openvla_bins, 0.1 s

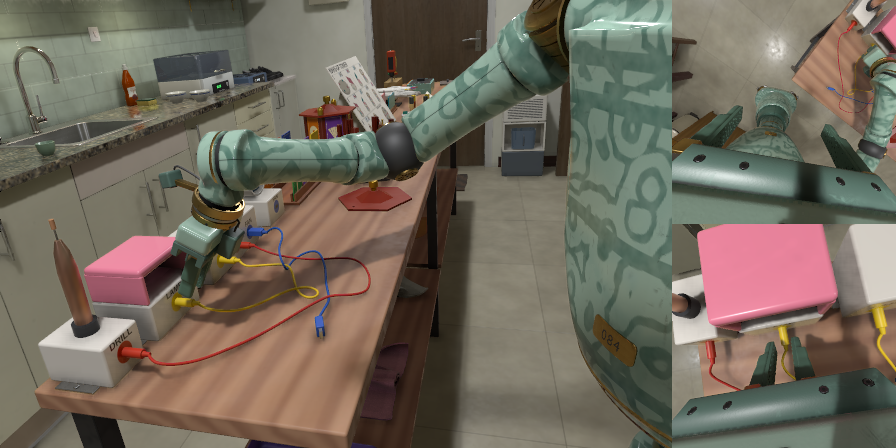R -212 87 744, -37 81 45, 24 -39 89, 21. L -24 -167 334, 10 92 38, -14 -36 92, 110. Base. Camera 406, -9 -92 -37

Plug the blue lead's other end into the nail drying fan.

137 123 123 126 110 120 50 128 128 128 128 128 128 255 128 128 128
